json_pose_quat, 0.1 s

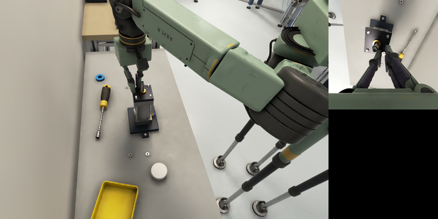R 678 91 164, 0 -1 -100, 87 49 0, 9. Base. Camera 575 513 584, 1 -63 -78, -99 -11 8
{"arm": {"position": [0.678, 0.091, 0.164], "rotation": [0.001, 0.503, 0.864, -0.002], "gripper": 0.009}, "base": [0.000, 0.000, 0.000]}

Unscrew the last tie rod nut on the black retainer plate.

{"arm": {"position": [0.679, 0.090, 0.164], "rotation": [0.002, 0.674, 0.738, -0.002], "gripper": 0.016}}
